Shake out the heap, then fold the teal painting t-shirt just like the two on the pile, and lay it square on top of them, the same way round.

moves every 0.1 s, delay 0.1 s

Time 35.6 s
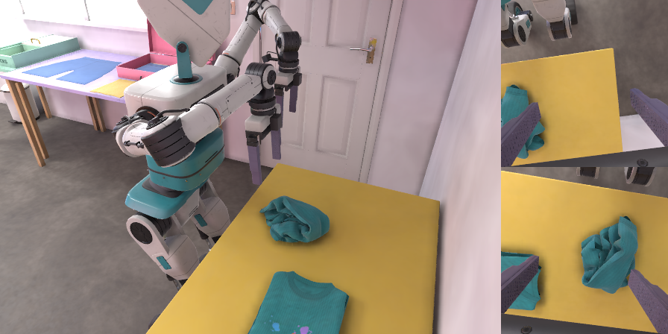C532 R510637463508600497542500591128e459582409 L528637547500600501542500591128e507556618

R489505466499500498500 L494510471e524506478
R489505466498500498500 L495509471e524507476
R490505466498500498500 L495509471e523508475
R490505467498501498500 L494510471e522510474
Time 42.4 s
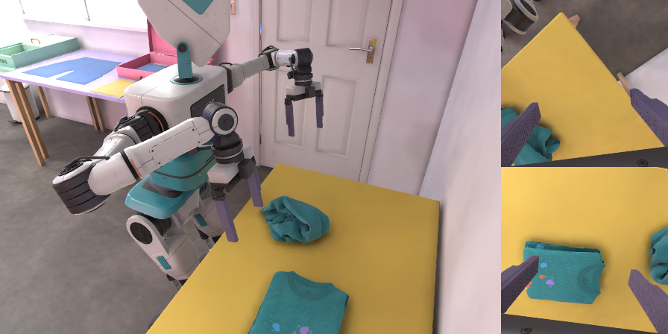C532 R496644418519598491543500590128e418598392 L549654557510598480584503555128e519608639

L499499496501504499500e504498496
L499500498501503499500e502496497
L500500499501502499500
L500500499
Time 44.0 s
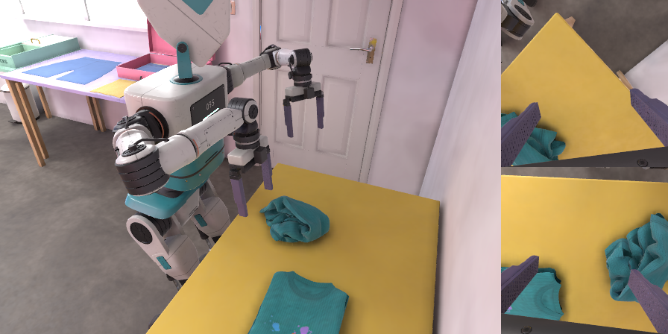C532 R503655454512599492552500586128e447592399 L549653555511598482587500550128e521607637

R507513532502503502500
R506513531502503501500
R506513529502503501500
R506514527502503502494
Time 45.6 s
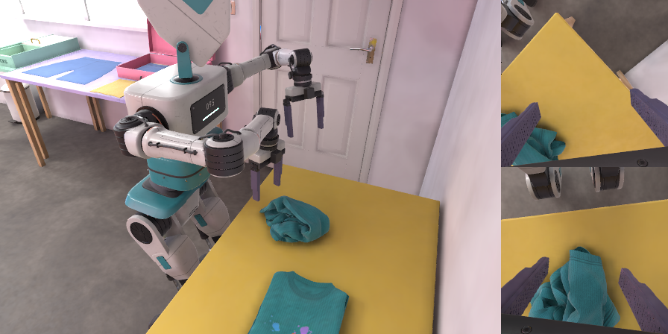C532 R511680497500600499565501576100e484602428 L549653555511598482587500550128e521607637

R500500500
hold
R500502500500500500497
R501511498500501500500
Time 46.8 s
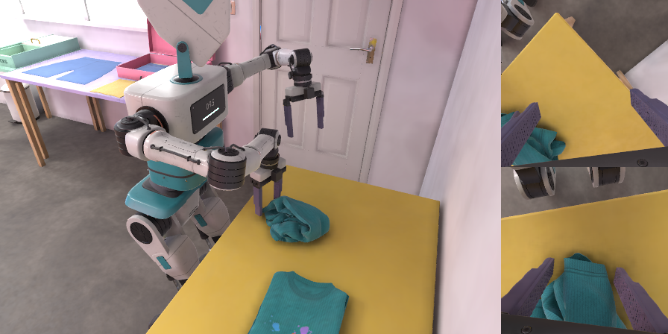C532 R512696496501600500568500573086e485611428 L549653555511598482587500550128e521607637

R501509499
R500508500
R500506500
R500504500
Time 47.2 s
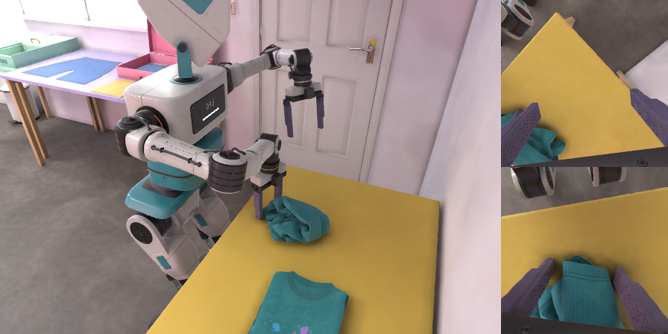C532 R512700496500600500568500573086e485613428 L549653555511598482587500550128e521607637

R501505500
hold
hold
R500505500500500500489
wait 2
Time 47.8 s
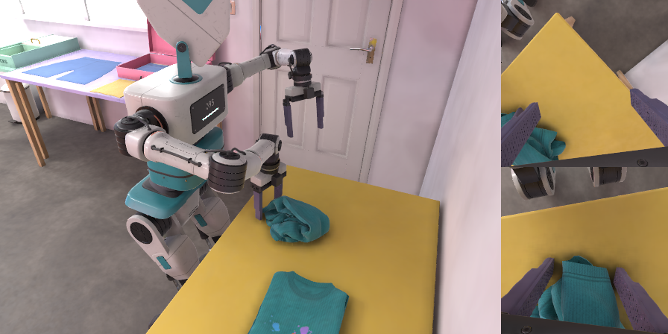C532 R512700496500600500568500573086e485614428 L549653555511598482587500550128e521607637

hold
hold
hold
R500505500500500500489
hold
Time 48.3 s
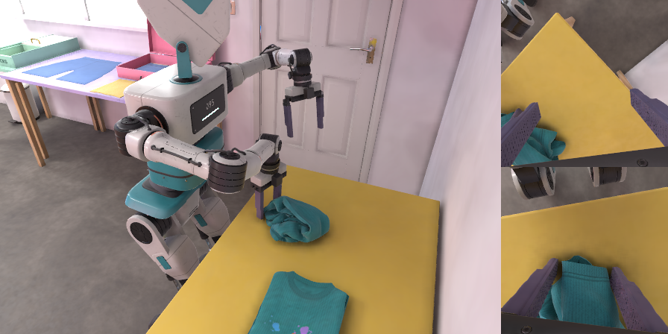C532 R512700496500600500568500573075e485614428 L549653555511598482587500550128e521607637

R500505500500500500490
hold
hold
hold
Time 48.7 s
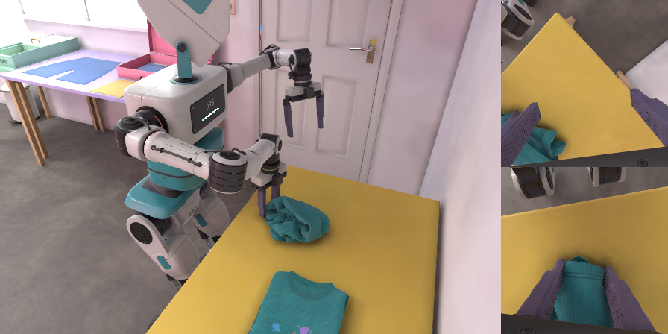C532 R513700496500600500568500573054e485614428 L549653555511598482587500550128e521607637

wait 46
R499505499500500500490
hold
hold
hold
R499505499500500500497
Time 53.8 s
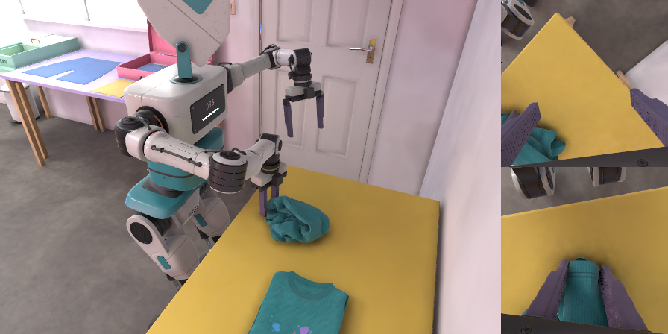C532 R513700496500600500568500573044e485614428 L549653555511598482587500550128e521607637

hold
R500505500500500500490
hold
hold
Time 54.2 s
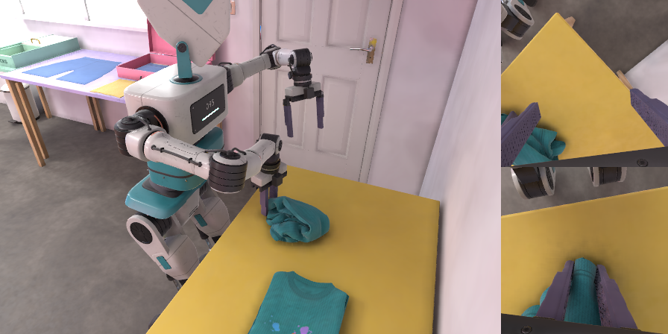C532 R513700496500600500568500573031e485614429 L549653555511598482587500550128e521607637

R499505499
R499505499500500500490
hold
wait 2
R499505500500500500490
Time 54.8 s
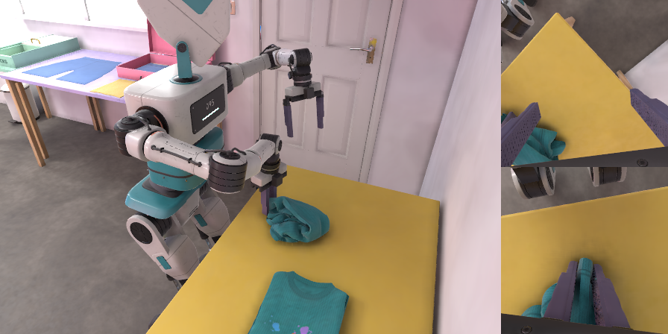C532 R513700496500600500568500573021e485614428 L549653555511598482587500550128e521607637

hold
R500505500500500500497
hold
R500505500500500500495
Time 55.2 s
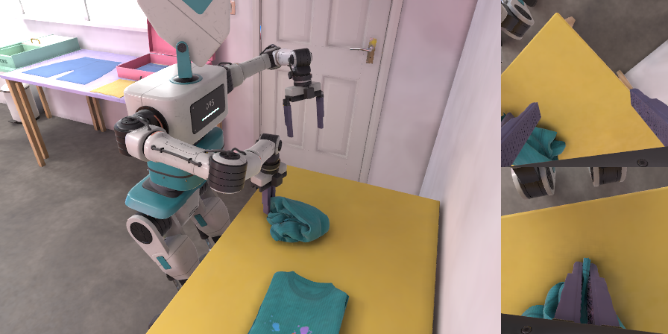C532 R513700496500600500568500573008e485614428 L549653555511598482587500550128e521607637

hold
hold
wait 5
R501494499499500499500
R503484498499499498500
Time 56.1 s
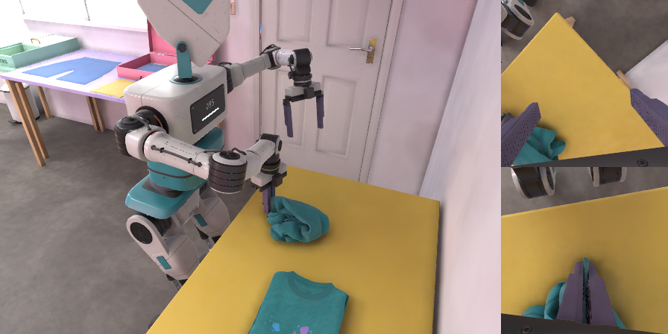C532 R513700496500600500568500573005e485614428 L549653555511598482587500550128e521607637

R505475498499498498500
R505473497499497499500e499482499
R505473497498498499500e499480500
R506473497498498499500
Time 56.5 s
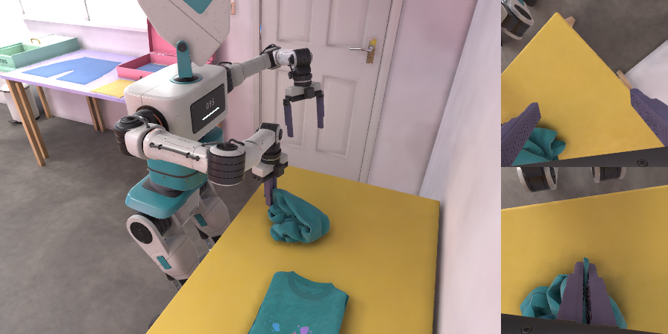C532 R515689495503600498566500575005e485608428 L549653555511598482587500550128e521606637

R506472497499498499500
R507471496499498499500
R507471496499498499500
R508470497499497498500
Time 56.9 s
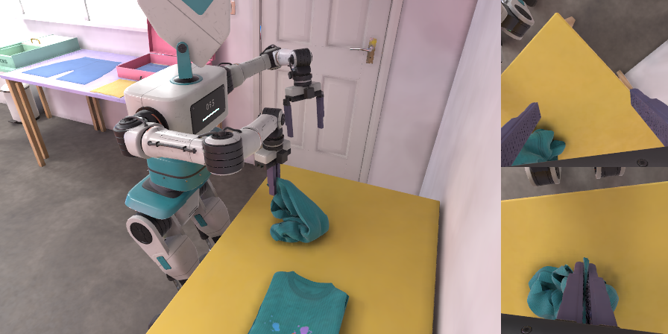C532 R518677493505600496563500577005e484600428 L549653555511598482587500550128e521607637

R508469496498497498500
R508468496498498498500
R509467496497497497500
R510466494496497495500
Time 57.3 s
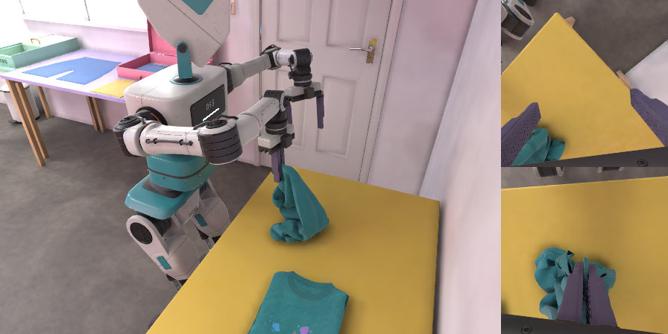C532 R521662491508600494560500580005e483593428 L549653555511598482587500550128e521607637

R512464493496496494500
R513462492496496493500
R514461491496496493500
R514460491496496494500e491478502
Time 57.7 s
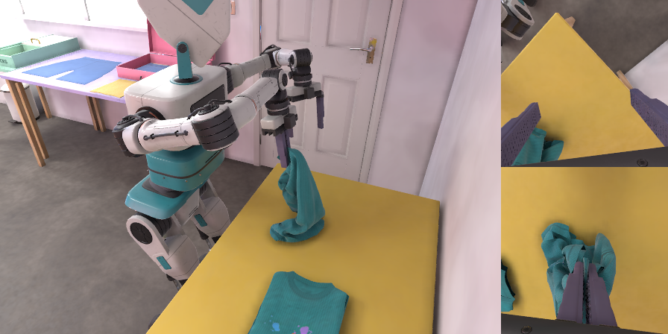C532 R526646488518598489555499583005e480585429 L549653555510598482587500550128e521607637

R514459490496496494500
R515459490496496493500
R515459490496497493500
R515459491496496493500
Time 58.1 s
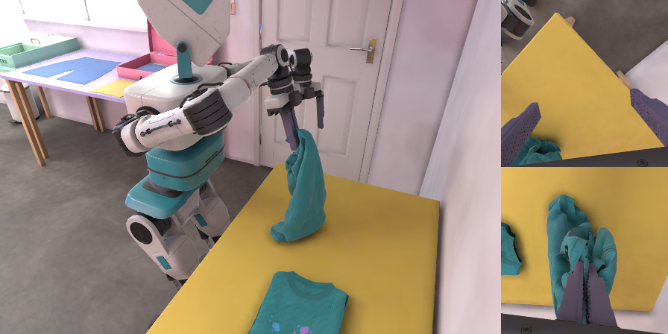C532 R534625483529594485550499587005e476574430 L549653555511598482587500550128e521607637

R513459492495496493500
R512460493495496493500
R511462494496496494500
R511463494496496494500
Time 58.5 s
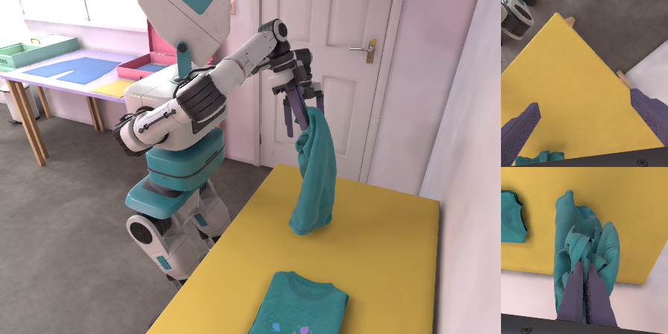C532 R539610481538591481545500589005e473569432 L549653555511598482587500550128e521607637

R510464495496497493500
R508465497497497493500
R508466497497497493500
R508466497497496492500
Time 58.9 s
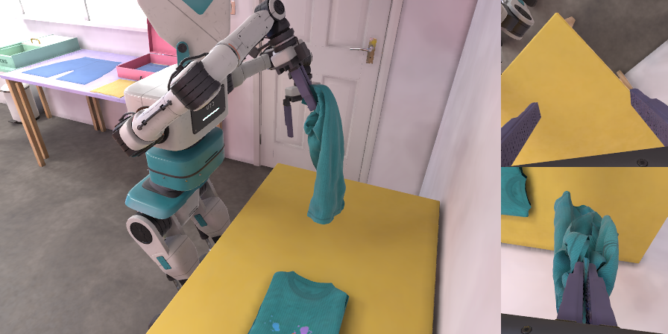C532 R543592478549585479540500592005e470562436 L549653555511598482587500550128e521607637

R508467498498496493500
R507467497498497493500
R507468497497497493500
R507468498497497493500
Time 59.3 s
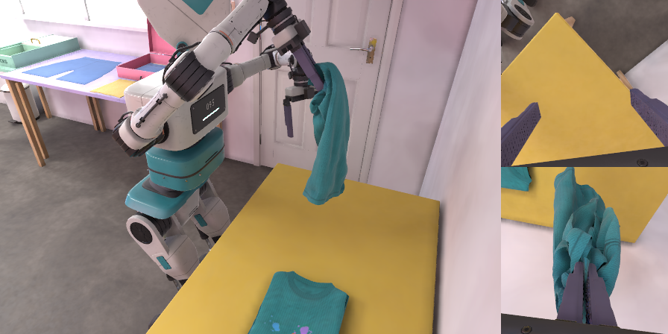C532 R546579477557579479536499593005e467559437 L549653555511598482587500550128e521607637

R506468498497497493500
R505469498497496493500
R505469498497496492500
R505470499498497492500
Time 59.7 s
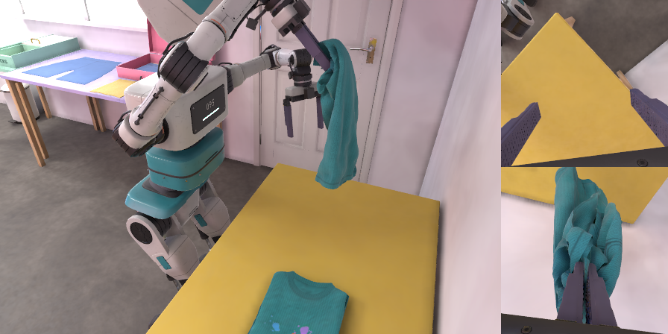C532 R549565477566572479531500595005e465555440 L549653555511598482587500550128e521607637

R504470499498497493500
R503473500497497494500
R502484500498498496500
hold
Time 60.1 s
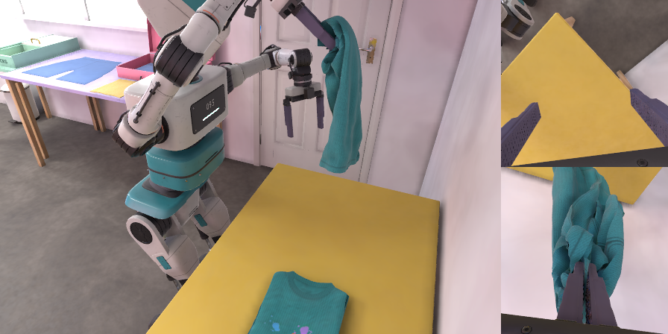C532 R550553476573565479527500596005e462552442 L549653555511598482587500550128e521607637

hold
hold
hold
hold
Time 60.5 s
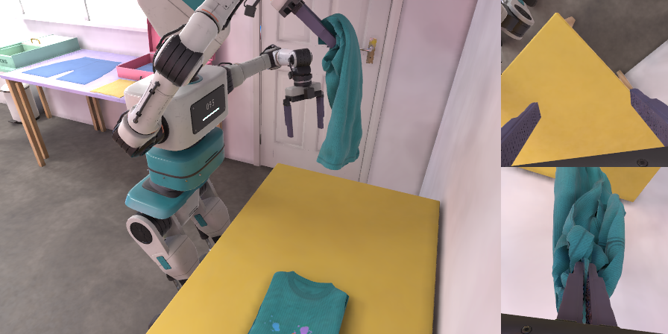C532 R550553476574564479527500596005e462552442 L549653555511598482587500550128e521607637

hold
hold
hold
hold
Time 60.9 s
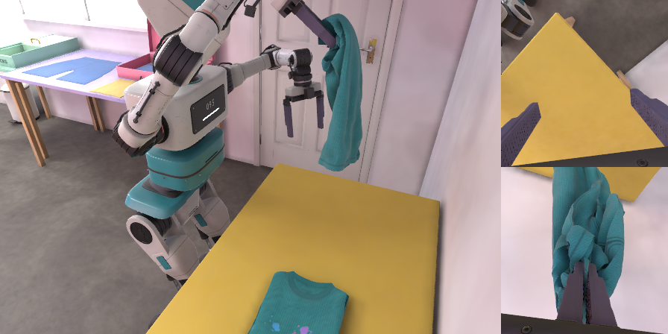C532 R550553476574564479527500596005e462552442 L549653555511598482587500550128e521607637

hold
hold
hold
hold
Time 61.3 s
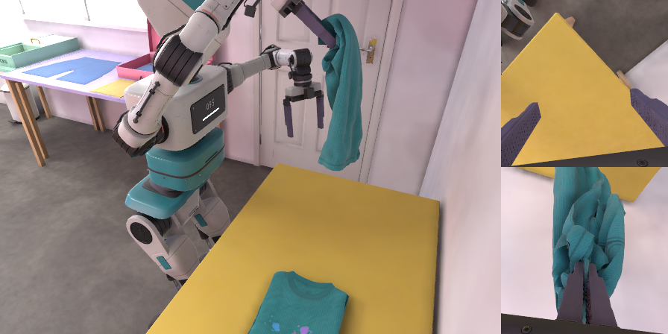C532 R550553476574564479527500596005e462552442 L549653555511598482587500550128e521607637

hold
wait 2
R500534500e499510480
R500570500e501522464
R501581499
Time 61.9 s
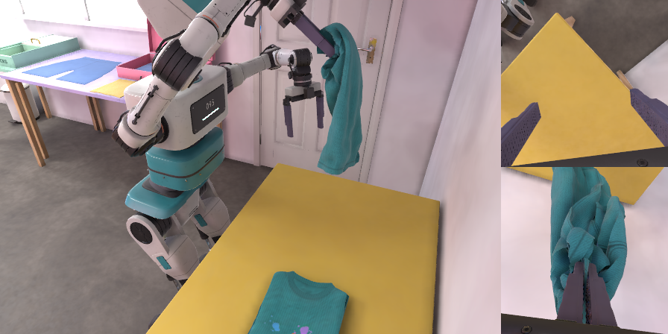C532 R550563477574564479527501596005e462554438 L549653555511598482587500550128e521607637

R499532500
R499464502
R498424502
R499449502
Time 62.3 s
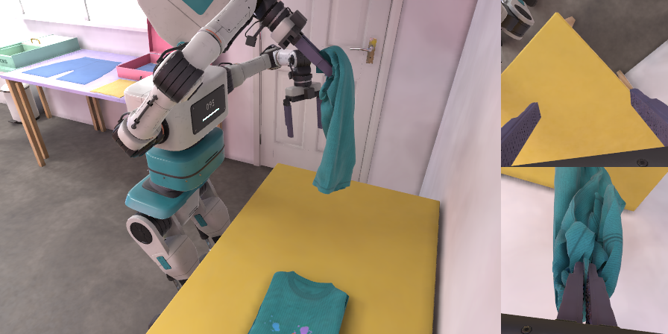C532 R550566476574565480527500596005e462558433 L549653555511598482587500550128e521607637

R500516500
R501567498
R501578498
R500520501
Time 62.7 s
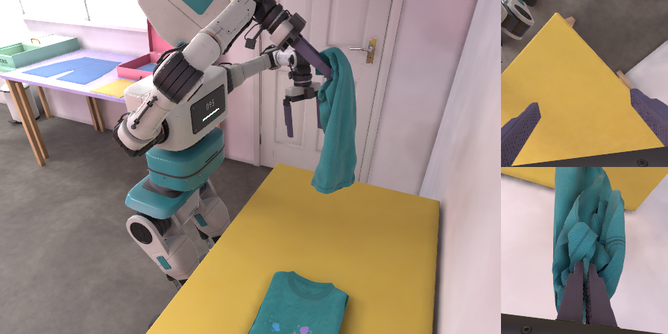C532 R550576476574563479527500596005e463558432 L549653555510598482587500550128e521607637

R499452501
R498419502
R499449501
R500516500
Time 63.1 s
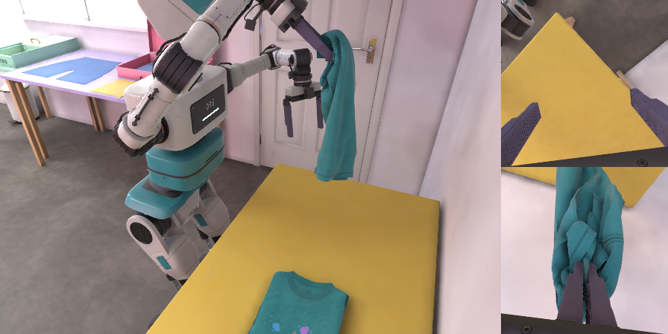C532 R550558477573565480527500596005e462555437 L549653555511598482587500550128e521607637

R502567499
R501577498
R499520500
R499453501
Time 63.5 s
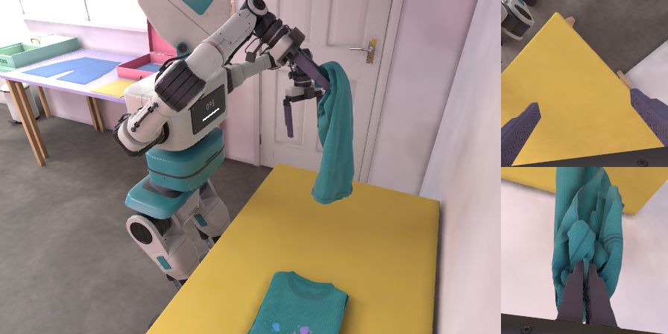C532 R551582476574564479527500596005e464561429 L549653555510598482587500550128e521607637

R499419502
R499445501
R500506500
R501546499e499514476
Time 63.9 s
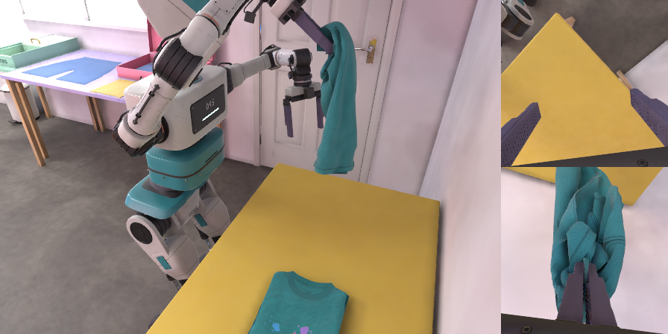C532 R550561477574564479527500596005e462555438 L549653555511598482587500550128e521607637

R501548498
R499532500
R499514501
hold
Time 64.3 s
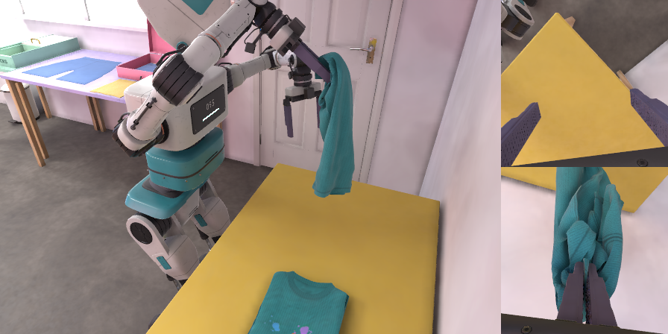C532 R550575476574564479527500596005e462559431 L549653555510598482587500550128e521607637

R500500500
hold
hold
hold
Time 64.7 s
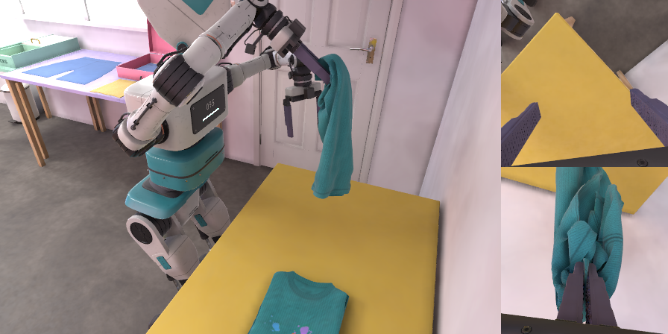C532 R550576476574564479527500596005e463559431 L549653555511598482587500550128e521607637

hold
hold
hold
hold
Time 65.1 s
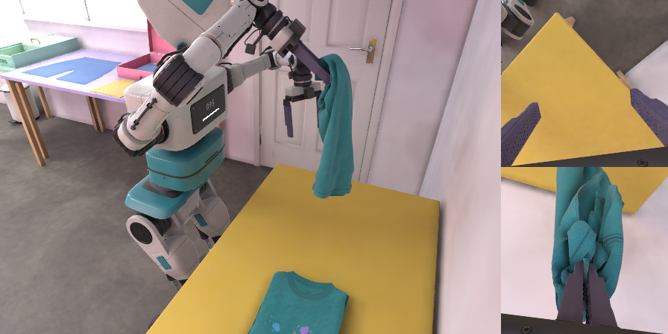C532 R550575476574564479527500596005e463559431 L549653555511598482587500550128e521607637

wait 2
L497487497496500500500
L495474494491500500500
L494469493489500499500
L494470493490499499500
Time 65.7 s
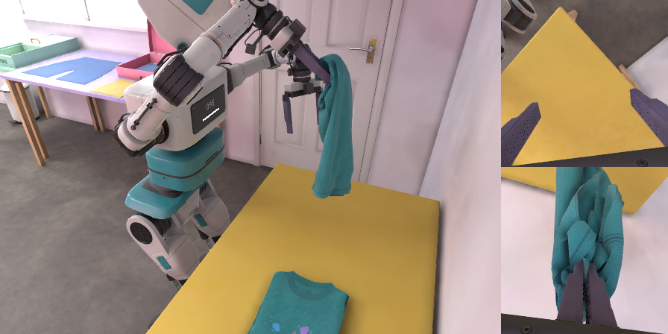C532 R550575476574564479527500596005e463559431 L548648553511596476587503550128e519606638

L494470492490499500500
L494470492490499500500
L494470493490500499500
L495470493490500499500
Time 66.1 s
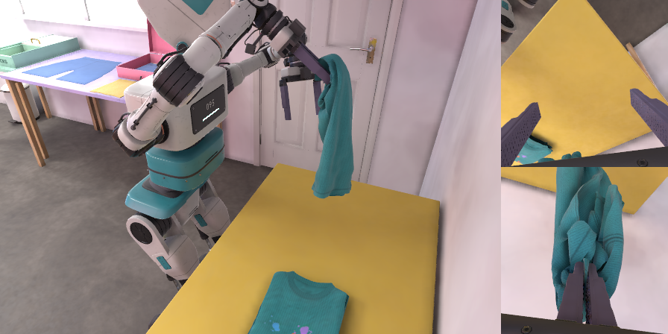C532 R550575476574564479527500596005e463559431 L545632550513591459586510550128e515605641

L495469493490499499500
L494469492489499500500
L494470492489500500500
L494470493490500499500
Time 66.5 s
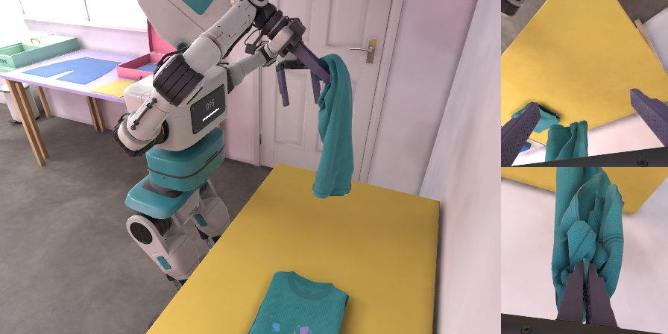C532 R550575476574564479527500596005e463559431 L543620547514584447586516549128e513605642

L494469493490499499500
L495469493490499500500
L495469494490500500500
L494469493489500499500
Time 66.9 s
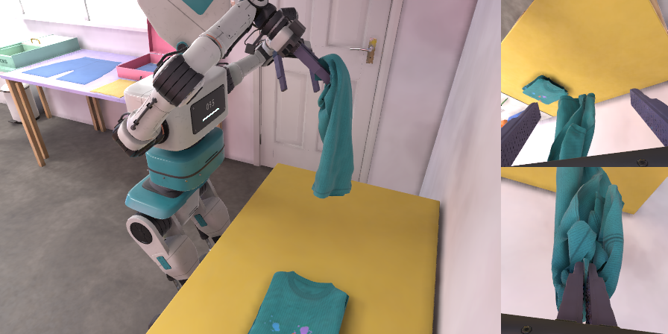C532 R550575476574564479527500596005e463559431 L540607544516575435586522547128e512604643

L494469493489500499500e494496503
L494469494490500499500e497496502
L494468494490499499500
L495471494490499500500
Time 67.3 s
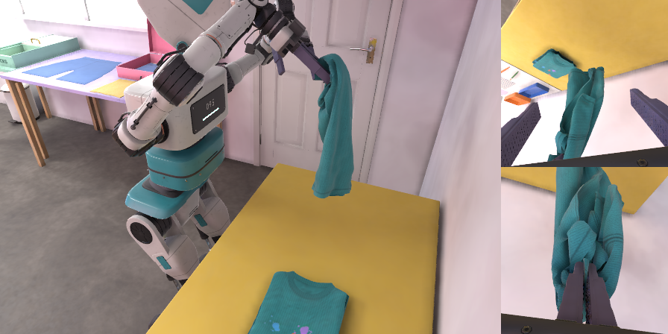C532 R550575476574564479527500596005e463559431 L537593541517563424586528543128e511603644

L497482496494500500500
hold
hold
L500500500
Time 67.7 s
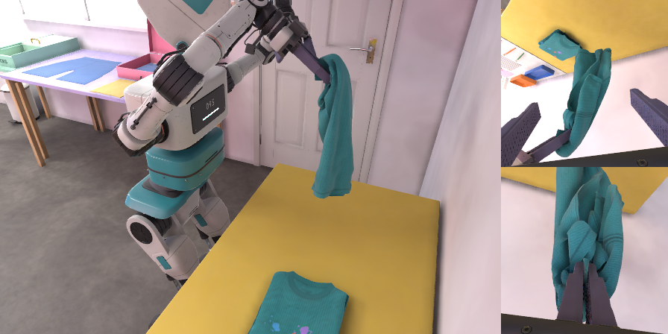C532 R550575476574564479527500596005e463559431 L536585539518556419586531541128e512602643

R501499500 L500500500499499501500
R505500498 L502501496496496505500
R510500495 L505503493494492510495
R513500494 L506503491493491513500
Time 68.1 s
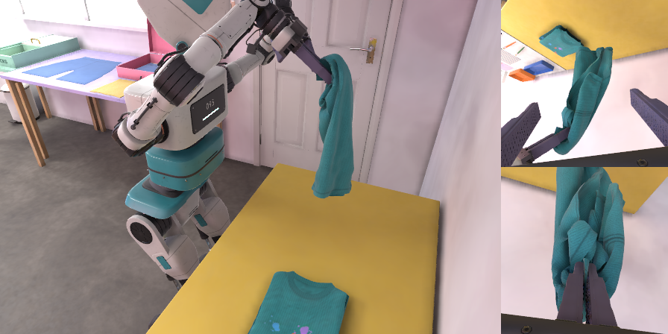C532 R552575476574564479527500596005e463559431 L537585538518554418582538543128e511603644

R513500494500499499500 L506503491493491513492
R512500494 L506503491493491513500
R511499494 L505502491492490513491
R511499495 L505502491492490513500
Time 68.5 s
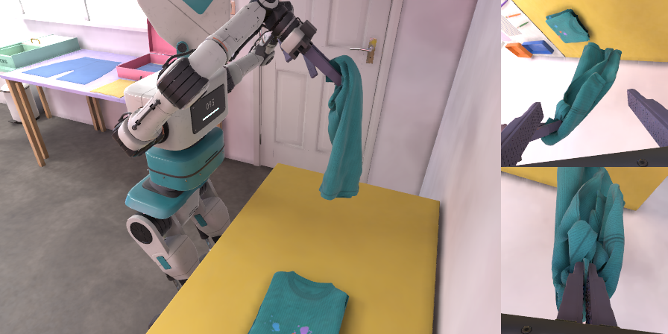C532 R557575473574564480526500597005e465561431 L539586534520548415566558548118e510604645

R511500495 L505503492492491512500
R511500494 L506503491493491512500
R510500495 L506503491493491513495
R510500496 L506502491492490513500
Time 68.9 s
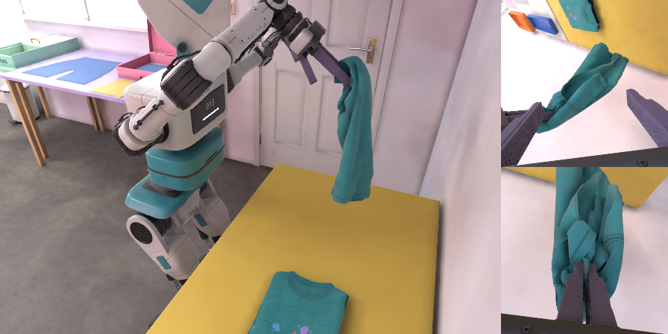C532 R563575470574564480526500597005e467562432 L542588529524542413543576548113e508605646

R510499496 L505502491492490513497
R509499496 L505502491493491513500
R508500495 L505503490493491513500
R507500496 L506503491492490513500
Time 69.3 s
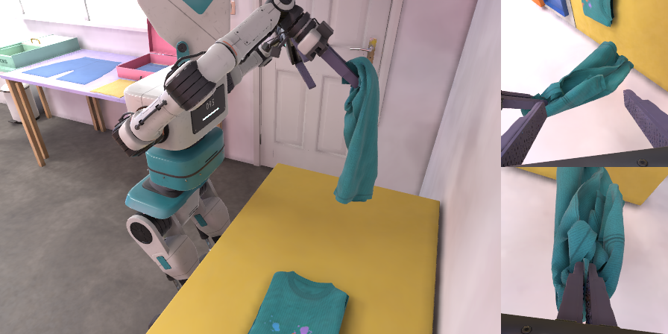C532 R566575469574564480526500597005e468563433 L544589526529538412522587544110e509606645

R506500497 L505502491492490512495
R505500498 L505502491493491512500
R505500498 L505503490493491513500
R505500498 L506503491492491513500
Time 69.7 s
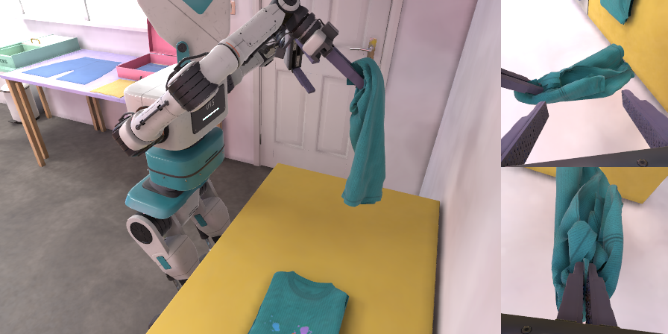C532 R569575467574564480526500597005e469563434 L547590522535534413499594535105e510605645

R504500499 L505503491492491513495
R502499499 L505503491493490513500
L505502490492490513497
L505502490491492513500e505496496
